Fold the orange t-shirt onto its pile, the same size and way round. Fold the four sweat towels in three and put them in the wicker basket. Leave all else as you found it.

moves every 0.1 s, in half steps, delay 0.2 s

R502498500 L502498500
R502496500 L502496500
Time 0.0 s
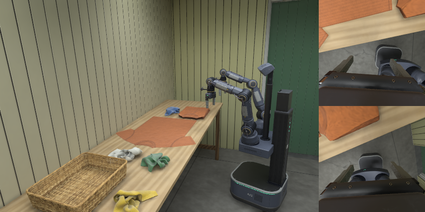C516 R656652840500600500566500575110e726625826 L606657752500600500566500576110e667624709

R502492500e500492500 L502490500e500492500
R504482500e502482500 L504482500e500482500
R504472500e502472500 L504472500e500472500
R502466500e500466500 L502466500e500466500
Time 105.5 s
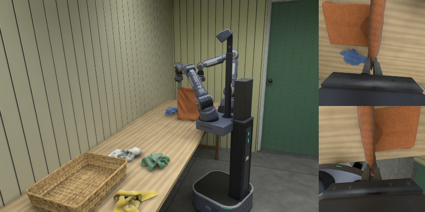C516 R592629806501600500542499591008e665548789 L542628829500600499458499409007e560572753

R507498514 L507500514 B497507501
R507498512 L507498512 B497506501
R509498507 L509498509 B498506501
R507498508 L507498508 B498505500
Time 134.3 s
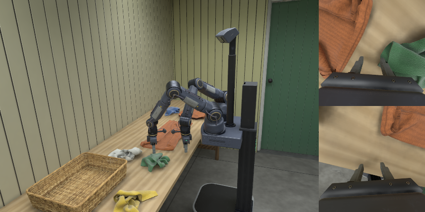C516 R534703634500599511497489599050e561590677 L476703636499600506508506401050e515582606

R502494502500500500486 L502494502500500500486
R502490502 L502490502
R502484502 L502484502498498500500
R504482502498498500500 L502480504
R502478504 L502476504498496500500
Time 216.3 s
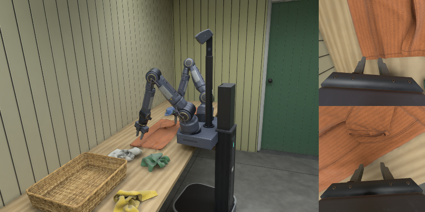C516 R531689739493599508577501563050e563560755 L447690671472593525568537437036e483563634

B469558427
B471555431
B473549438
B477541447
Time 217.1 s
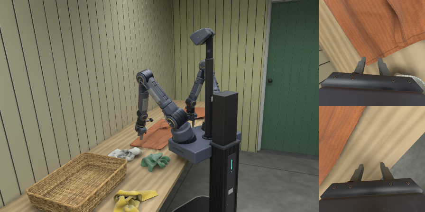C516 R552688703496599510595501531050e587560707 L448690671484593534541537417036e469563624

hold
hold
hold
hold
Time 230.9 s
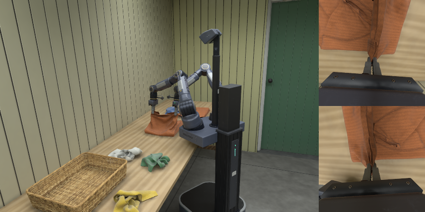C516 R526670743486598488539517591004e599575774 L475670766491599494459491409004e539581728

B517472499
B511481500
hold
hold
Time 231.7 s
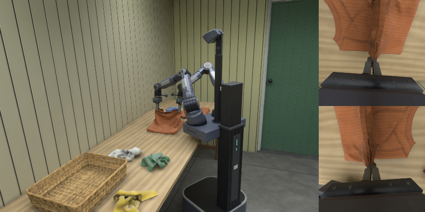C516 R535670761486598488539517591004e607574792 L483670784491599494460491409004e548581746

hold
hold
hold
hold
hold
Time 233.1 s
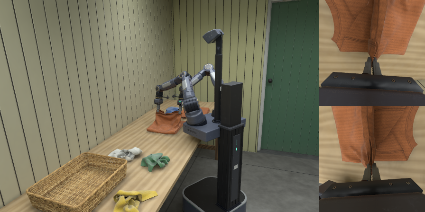C516 R536676767482596481536525590004e611579797 L485677790486598489461484409004e550587750

R510532525491498509500 L510530523495500508500e516554523
R510532525490498507500 L510530525493500509500
R510530523490498507500 L510530523492498507500
R510530523491498509500 L510530523492498507500
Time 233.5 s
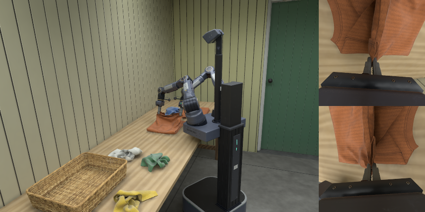C516 R538683772476594475534533588004e616585803 L487683795481597484463478410004e553597755

R510532523491498509500 L510530523493498509500
R510530523491498509500 L508530523493498509500
R510530523490498507500 L508532521493498509500
R510530523490500507500 L508530521494500506500
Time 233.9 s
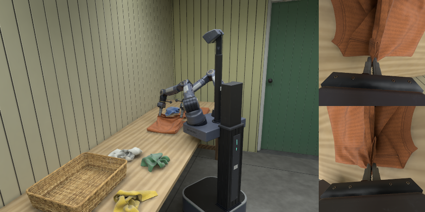C516 R540690777471590468531540586004e621594809 L489690800476595478466471411004e554607758

R508528521492500507500 L509526519494500506500
R507522518494500506500 L507520518496498506500e494550506
R505516512496498504500 L505516512496498504500e494548504
R504510506496498502500 L502510506e488528503
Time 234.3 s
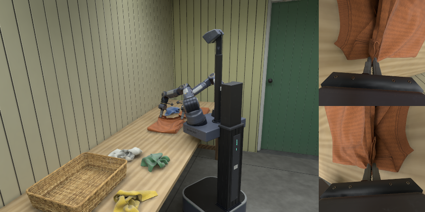C516 R542696782467587462528547584004e627603814 L490696805472592474468465412004e552616760

R500504502 L500504502
L502500500500500500500
hold
hold
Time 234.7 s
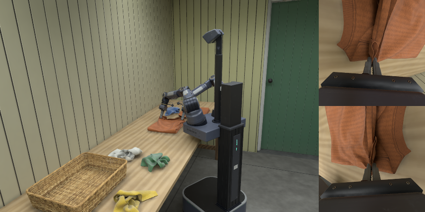C516 R543698784466585460527549583004e630608815 L491698807471592472469464412004e551622761

hold
hold
R500498496 L500496496
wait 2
L500498498
hold
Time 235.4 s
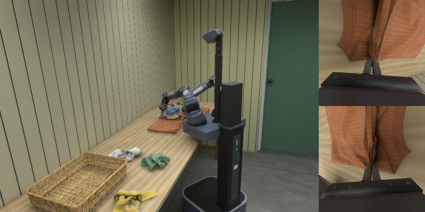C516 R543698784466585460527549583004e629608815 L491698807470591472469463412004e552622761

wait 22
L500498498
R504502506500500502500 L502502506498500502500
R509508513498500502500 L505508514
R513510519498500504500e523528506 L507512520496500502500
R513510517498500504500e525528506 L507510520
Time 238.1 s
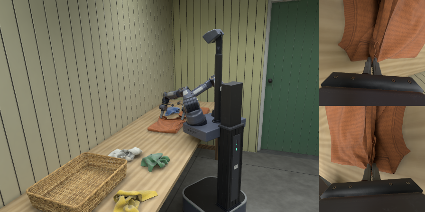C516 R543698785466585460526550583004e630608815 L491698808470591472469463413004e551623761

R513510517498500502500 L507508518496500500500
R509506513498500502500 L505508514
R505504508
L502500498
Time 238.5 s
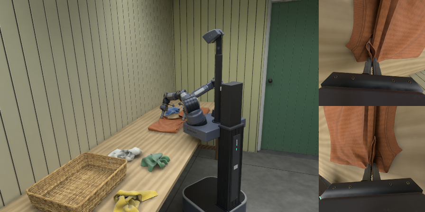C516 R546701789464584459525551582004e635613816 L493700813469590469469460414004e544630761

hold
hold
hold
hold
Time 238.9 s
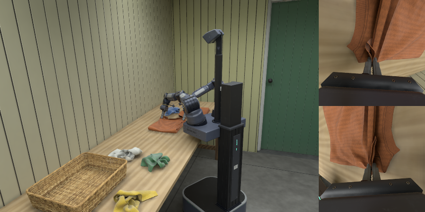C516 R546701790463583458525552582004e636614816 L493701813469590469469460414004e541632760

hold
hold
hold
hold
R500498498500500500527 L500500494500500502526
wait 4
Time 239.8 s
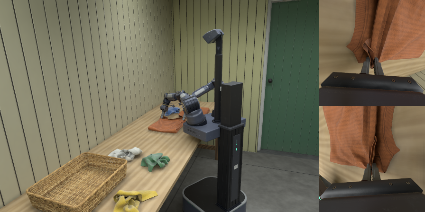C516 R546701790463583458525552582004e636614816 L493701813468590469470460414020e542632760

hold
hold
R502498500 L502496498
R502490504502500498500 L502490502502500498500
R505480508506500496504 L504482504506500498505
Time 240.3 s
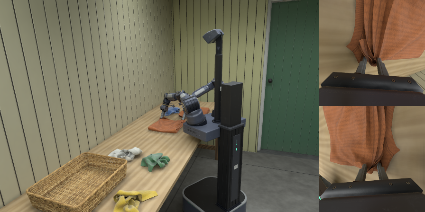C516 R546701790463583458525552582031e636614816 L493701813468590469470460414030e542632760

R505468508512502495500 L504474506510500495500
R504464506514502493506 L507466508512502495507
R502462502515502491500 L504464502512502493500
R500466496515502489500 L502466494511502491507
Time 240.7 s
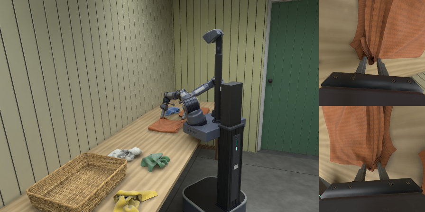C516 R547697792465586463527547584037e636609815 L494697815471592473469464412030e544629761

R497468490515504489500 L497470488511502489500
R493470484513502489504 L493470482511502489500
R490472477513502489500 L490472477511502491500
R488474471515502489500 L488474471511502491504
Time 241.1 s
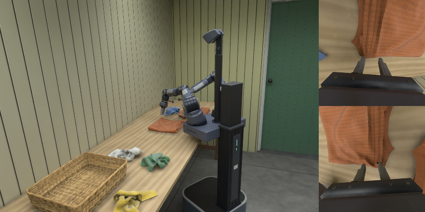C516 R547690791472592473532536588041e631596811 L494691814476595481465474410039e549619760

R485478463515502489500 L485476463511502491500
R483480459513502489504e450466472 L483478457511502491500
R481486455513502489500e446474472 L481482455509502491500
R481490453511502491500e448478472 L483484455507502491500
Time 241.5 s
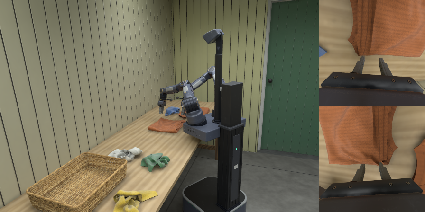C516 R544685785479596483536524590045e623586806 L491686808483598489463483409043e552608759

R483494459510502493500e454484475 L483490459506500494500
R490496471508502495500 L490494471504500496503
R495498484 L497496484
hold
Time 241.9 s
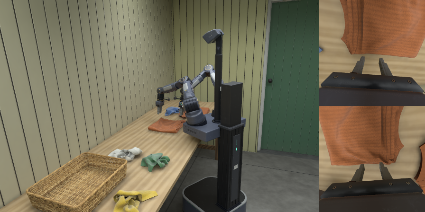C516 R540683777484598490538515591045e613581800 L487684800488599495461490408043e552599756

L500498498
hold
hold
hold
hold
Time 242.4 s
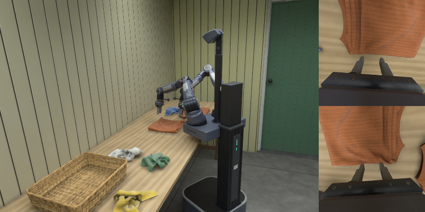C516 R540683776485598491538514591045e610580798 L487683798488599495461491408046e552598755

hold
L500498500
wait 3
R495498484502500498500 L495498484502500500500
R488500467504500496503 L490498469504500498503
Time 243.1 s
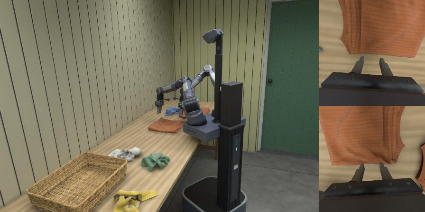C516 R540683776485598491538514591045e610580798 L487683799488599495461491408046e551598755

R476500446506500496500 L480500447506500496500
R471500432508500493505 L473502432508502493504
R466502424509502491500 L468502422508502493500
R468504426509502491507e428506455 L470502424508500493500
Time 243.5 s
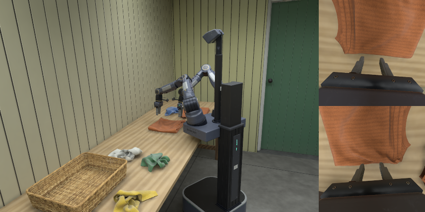C516 R537683768488599494539510592045e605579795 L484684791490599498461494408048e551595754

R469504428509500491500 L473504428506500494500
R471504434509500491500 L475506432506502494504
R473506432507500491500 L473506432508502493500
R475508434507502491504 L473508434508500493500
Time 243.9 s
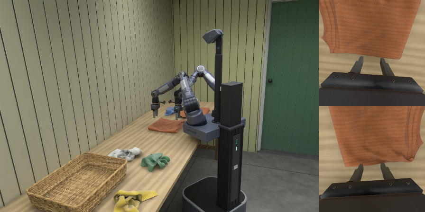C516 R530684753494600501540501592052e590580786 L478685776495600503460501408054e544587750

R475510438510502493500 L477508436506500494500
R474512442510500493500 L479512439506500494500
R476520442508500493500 L478520441506500494500
R476530444506500494500 L478530443506500494503
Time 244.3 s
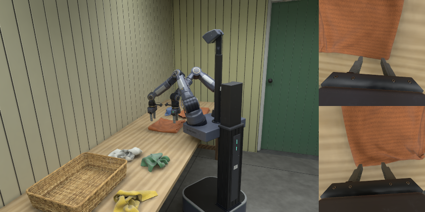C516 R524686740500600507541493591056e577582774 L472687763500600508459507409054e535582745

R481538453506500496500e455540461 L482538451506500496500
R485542459504500498500 L485540459506500498500
R490536471502500498500 L490534471504500498500
R493524480 L495522480
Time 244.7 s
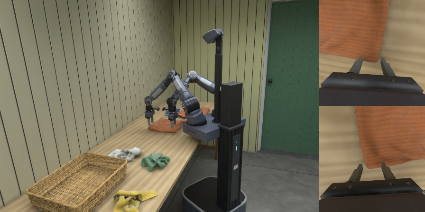C516 R519693729505599512540487591056e567588763 L467694752504599512460513409054e523581741

R497512492502500500500 L499510490
L504502498
R504498500 L504498500500500500500
L502498500
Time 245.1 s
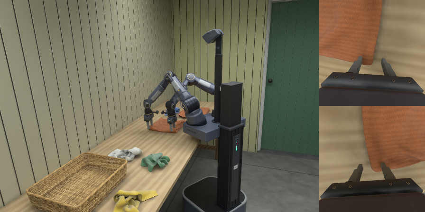C516 R517698726506599513540486591056e562593759 L466698749505599513460514410057e517583739

hold
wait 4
R504498502 L504498502
hold
hold
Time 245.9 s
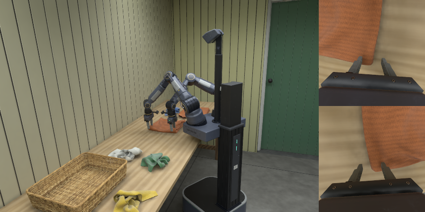C516 R517698726506599513540486591056e562593758 L466698749505599513460514409057e517583739

hold
R502510500 L504510500
R502522502 L506520502
R502528504 L506526502498500500500
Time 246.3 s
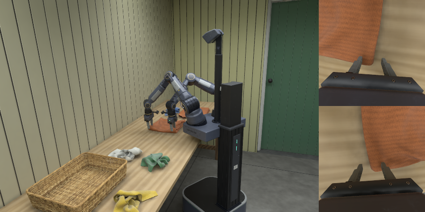C516 R517698726506599513540486591056e563593759 L466698749505599513460514409057e517583740

R502526504 L506524502
R504516502 L506514502
hold
hold
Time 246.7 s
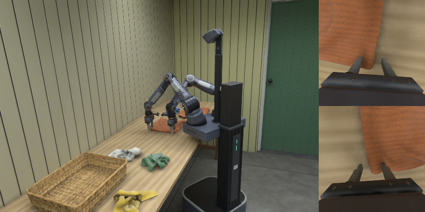C516 R518704727506599513540486591056e561596758 L467704749506599512460514409057e516587741

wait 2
R502502500 L502500500
R502504500 L502502500
R502506500 L502504500
R502504500 L502504500
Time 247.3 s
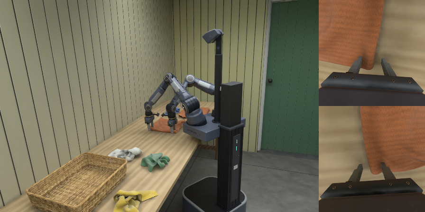C516 R518704727506599513540486591056e561596758 L467704749505599513460514409057e516587741

R502504500 L502504500
R502504502 L502504500
R502506502 L504504500
R504506500 L504504500
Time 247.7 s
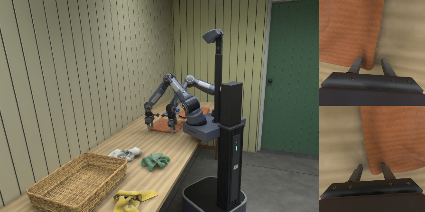C516 R518705727506599513540486591056e560597758 L467705749505599513460514409057e516588742

R504506500 L504504500
L502504500
R502502502
R502502500 L502502500
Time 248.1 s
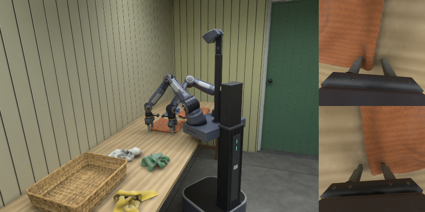C516 R518707727506599513540486591056e560598758 L467706750505599513460514409057e515589742

R502504500
L504502500
hold
L504502500
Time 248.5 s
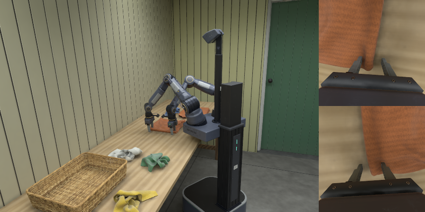C516 R518707727506599513540486591056e560598758 L467707750506599513460514409057e515589742

R502504502 L502502500
R504504502498500502495 L502502500500500500493
R504504504 L504502502
R504502506500500500489 L504500504500500500487
R505502508 L506500506498500500500
R504502506500500500490 L504500506498500500494
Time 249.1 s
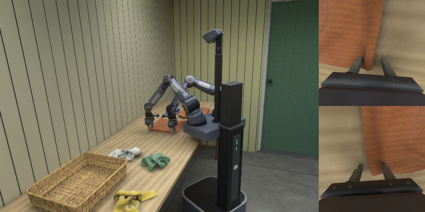C516 R518707727505599512540487591055e560598758 L467707750506599513460515409052e515589742

R506502506 L504500506
R506502506498498500492 L504500506500500500494
R507502508 L507500508
R506502506498500500494 L504500506498500502492
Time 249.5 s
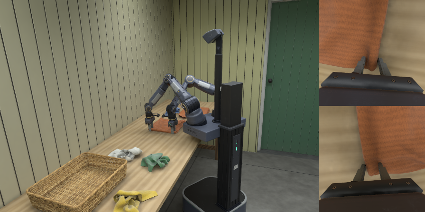C516 R518707729506599513540486590038e560597759 L468707751506599513460514409038e515589742

R507504508 L505500508
R507504508500500502493 L504502506500500500493
R507502508 L507502508500500500500
R507502508500500500490 L507502508500500500490
